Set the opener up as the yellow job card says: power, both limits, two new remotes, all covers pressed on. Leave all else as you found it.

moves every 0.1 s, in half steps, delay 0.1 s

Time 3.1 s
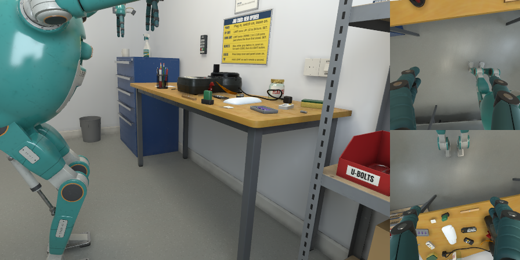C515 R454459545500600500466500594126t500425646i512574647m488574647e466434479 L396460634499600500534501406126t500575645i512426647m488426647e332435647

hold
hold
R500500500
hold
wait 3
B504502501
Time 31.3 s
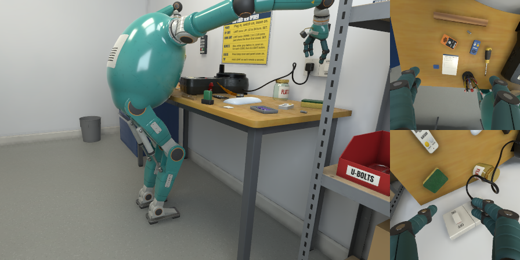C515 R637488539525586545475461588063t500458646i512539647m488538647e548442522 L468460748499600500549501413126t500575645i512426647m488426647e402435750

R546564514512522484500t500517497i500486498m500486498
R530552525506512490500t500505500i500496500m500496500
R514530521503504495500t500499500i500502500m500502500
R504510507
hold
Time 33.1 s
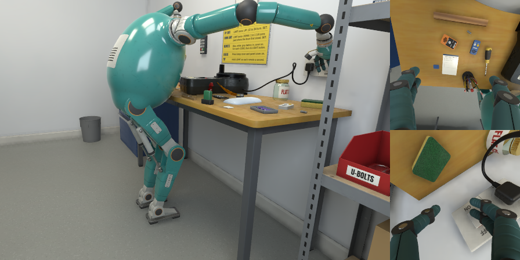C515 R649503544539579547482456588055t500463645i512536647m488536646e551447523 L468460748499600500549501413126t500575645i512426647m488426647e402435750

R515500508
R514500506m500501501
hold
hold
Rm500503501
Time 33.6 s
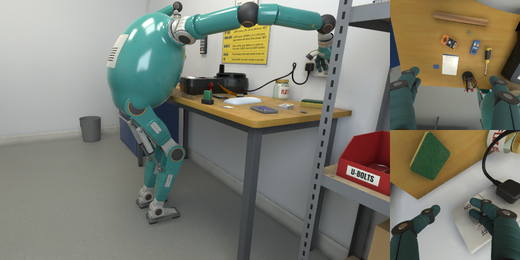C515 R650503545539579547481456588054t500463645i512536647m488534646e553448526 L468460748499600500549501413126t500575645i512426647m488426647e403435750

E502500
E518500
Rm500504501 E547499
Rm500505502 E581498
E609498
Rm500506502 E623497
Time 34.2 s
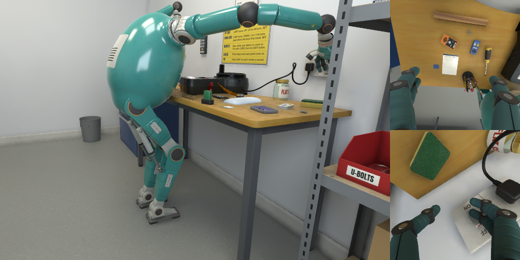C515 R650503545539579547481456588054t500463645i512536647m488534646e553448526 L468460748499600500549501413126t500575645i512426647m488426647e402435750

E619497
E599498
Rm500506501 E564499
Rm500507501
hold
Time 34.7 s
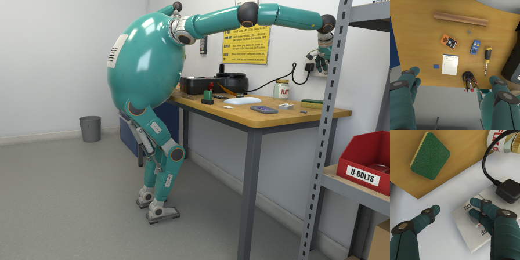C515 R650503545539579547481456588054t500463645i512536647m488534647e553448526 L468460748499600500549501413126t500575645i512426647m488426647e402435750

hold
Rm500508501
hold
hold
R491490495497498498500
R475474484490490494500t500496500i500504500m500512500
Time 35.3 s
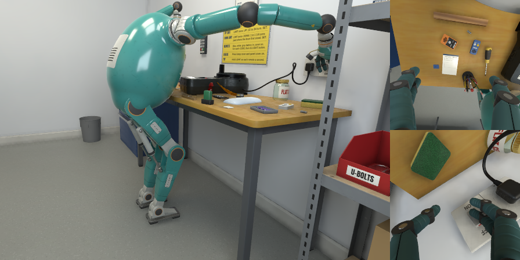C515 R650502544539579547480457588056t500463645i512536647m488538647e552448525 L468460748499600500549501413126t500575645i512426647m488426647e402435750

R462446470478476490500t500487500i500513500m500517498
R456422468471464486500t500480500i500520500m500517499
R449414492467456486500t500475500i500526500m500520499
R444422522466454488500t500473500i500527500m500522500
R437438543466454488500t500482500i500520499m500516500
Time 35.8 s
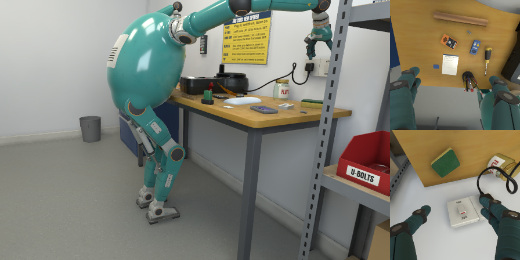C515 R638485540536585539451482585102t500441646i512559647m488561647e544439518 L468460748499600500549501413126t500575645i512426647m488426647e402435750

R428456556467454489500t500490500i500511499m500509500
R421476563468452491500t500496500
R419492567470454492500
R418500569472454493500e472494484
R418500569472452496500
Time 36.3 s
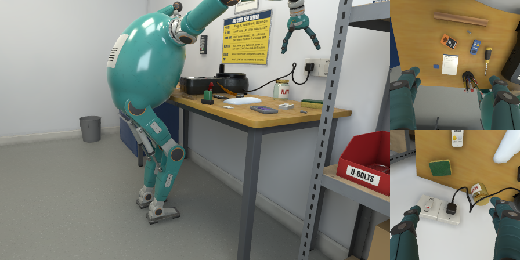C515 R618477556531591526419512557126t500425646i512574646m488574647e532432512 L468460748499600500549501413126t500575645i512426647m488426647e402435750

R418500569473452499500
R417502566473452499500
R416500568473450499500
R418500569474450501500
R418500569476452502500
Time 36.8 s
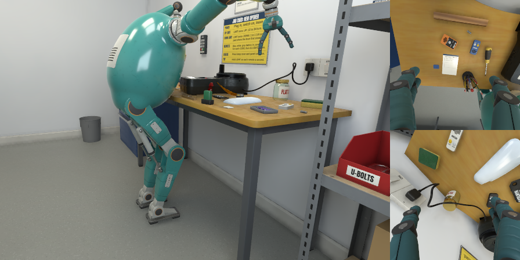C515 R595477573525596514403524511126t500425646i512574646m488574647e529431511 L468460748499600500549501413126t500575645i512426647m488426647e402435750

R418500569476450502500
R418500569476450505500
R419500567478452506500
R418500569477450508500
R418500569477450508500
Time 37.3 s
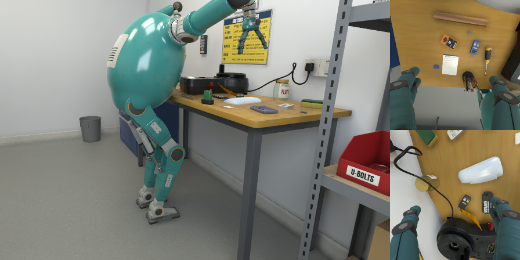C515 R572477592519598502410518461126t500425646i512574646m488574647e541433518 L468460748499600500549501413126t500575645i512426647m488426647e402435750

R418500569478450511500e578508585
R417502566480450512500
R417500566480450512500
R416502568481450514500e553484619
R418504569482450515500e533464617
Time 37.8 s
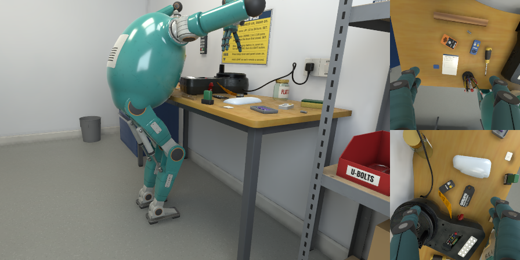C515 R549477609513599488438499421126t500425646i512574646m488574647e562436543 L468460748499600500549501413126t500575645i512426647m488426647e402435750

R418508569481450517500e521460622
R420522565480448519500e515474625
R425536561482448520500e512502626
R430550559486448522500e510528622
R435562555486452522500e504542617
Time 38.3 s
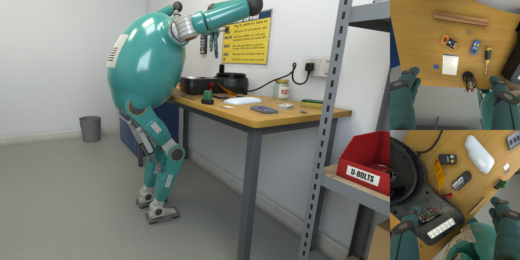C515 R525484628505596474490474404126t500425646i512574646m488574647e568431584 L468460748499600500549501413126t500575645i512426647m488426647e402435750

R438568550489468515500
R442570546496484507500
R452562537
R465544526
R481524514
